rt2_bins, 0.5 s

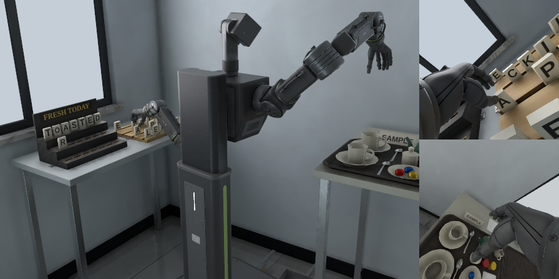R 360 -439 419, 0 0 -100, 100 0 0, 81, tips 13 -10 103, 18 89 104, 3 90 105, -11 90 102, -24 88 86. L 72 681 66, -7 46 -88, 14 -87 -47, 21, tips 12 -22 105, 20 -56 106, 6 -56 105, -8 -34 56, -18 -33 50. Base. Camera -1222 -1163 713, 67 67 -32, 70 -71 -3

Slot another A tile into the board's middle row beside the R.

0 128 128 128 128 128 128 0 128 128 128 128 128 128 128 128 128 128 128 128 128 128 128 128 128 118 128 128 128 200 128 125 128 128 132 128 128 131 128 128 128 128 128 128 128 128 128 128
